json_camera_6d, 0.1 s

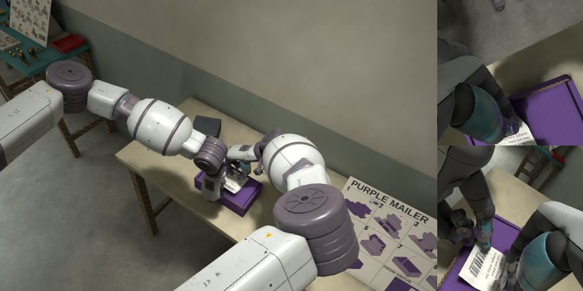R 65 106 1108, -5 68 73, -78 -48 39, 6, tips 21 39 153, 24 76 155, 9 55 93. L 11 142 1094, 38 4 93, 26 -96 -7, 0, tips 21 -51 153, 25 -67 155, 9 -56 80. Base. Camera 1809, 3 -66 -75
{"right": {"position": [0.065, 0.106, 1.108], "rotation": [-0.618, 0.551, -0.561, -0.784, -0.482, 0.391], "gripper": 0.006, "thumb": [0.021, 0.039, 0.153], "index": [0.024, 0.076, 0.155], "middle": [0.009, 0.055, 0.093]}, "left": {"position": [0.011, 0.142, 1.094], "rotation": [-0.888, -0.271, 0.372, 0.265, -0.962, -0.070], "gripper": 0.000, "thumb": [0.021, -0.051, 0.153], "index": [0.025, -0.067, 0.155], "middle": [0.009, -0.056, 0.080]}, "base": [0.000, 0.000, 0.000]}

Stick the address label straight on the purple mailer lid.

{"right": {"position": [0.064, 0.107, 1.108], "rotation": [-0.617, 0.552, -0.561, -0.785, -0.482, 0.390], "gripper": 0.005, "thumb": [0.022, 0.039, 0.153], "index": [0.024, 0.077, 0.155], "middle": [0.009, 0.055, 0.093]}, "left": {"position": [0.010, 0.142, 1.094], "rotation": [-0.888, -0.272, 0.371, 0.265, -0.962, -0.070], "gripper": 0.000, "thumb": [0.021, -0.057, 0.151], "index": [0.026, -0.061, 0.153], "middle": [0.009, -0.056, 0.080]}, "base": [0.000, 0.000, 0.000]}
